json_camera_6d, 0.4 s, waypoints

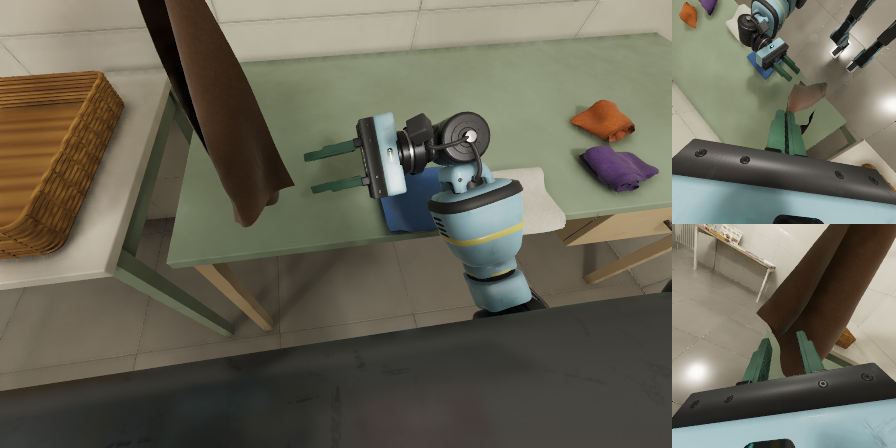R -29 -75 404, -98 22 1, -22 -96 -16, 36. L -142 -231 188, 41 43 81, -71 71 -2, 2. Base. Head -8 58. Camera 1280, 0 -53 -85
{"right": {"position": [-0.029, -0.075, 0.404], "rotation": [0.022, 0.154, -0.988, -0.218, -0.964, -0.155], "gripper": 0.036}, "left": {"position": [-0.142, -0.231, 0.188], "rotation": [0.578, 0.561, -0.593, -0.708, 0.706, -0.023], "gripper": 0.002}, "base": [0.000, 0.000, 0.000], "head": [-0.140, 1.014]}

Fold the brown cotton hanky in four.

{"right": {"position": [-0.028, -0.075, 0.406], "rotation": [0.096, 0.441, -0.893, -0.183, -0.874, -0.451], "gripper": 0.036}, "left": {"position": [-0.142, -0.231, 0.188], "rotation": [0.577, 0.562, -0.593, -0.709, 0.705, -0.022], "gripper": 0.000}, "base": [0.000, 0.000, 0.000], "head": [-0.139, 1.012]}
